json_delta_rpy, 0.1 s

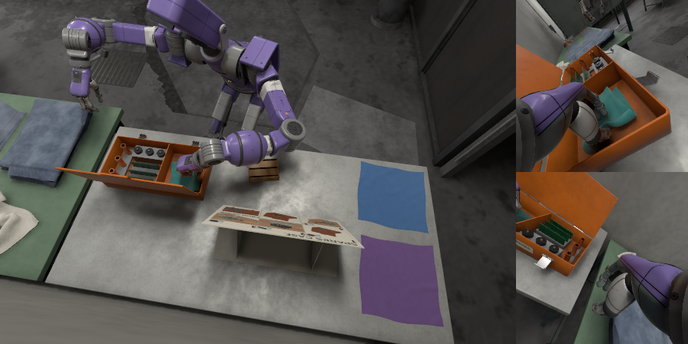R 502 -298 153, 0 0 -100, 97 25 0, 30, tips 15 24 124, 24 69 125, 7 70 126, -10 40 66. L 545 139 41, 0 -1 -100, -32 95 -1, 22, tips 15 -28 124, 24 -65 125, 6 -66 125, -10 -40 66. Base. Camera 859 564 955, -41 -20 -89, -45 89 1

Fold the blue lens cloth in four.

{"right": {"grip": 0.32}, "left": {"position": {"x": -0.7, "y": 1.3, "z": 0.5}}}
